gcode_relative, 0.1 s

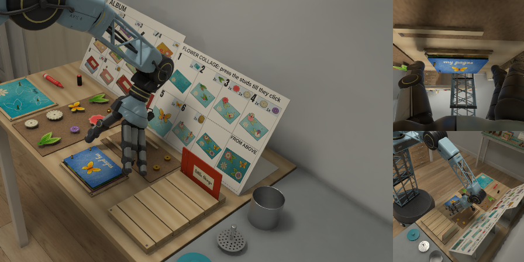R 765 -27 870, -58 7 -81, -15 -99 2, 152, tips 0 -92 176, 30 122 160, 0 90 178, -30 120 161. Base. Camera 110 -757 1666, 67 45 -59, 61 -79 10

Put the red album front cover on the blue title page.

G91 G1 X1.4 Y-1.3 Z11.6 A-0.5 B-3.0 C0.0 S152.2
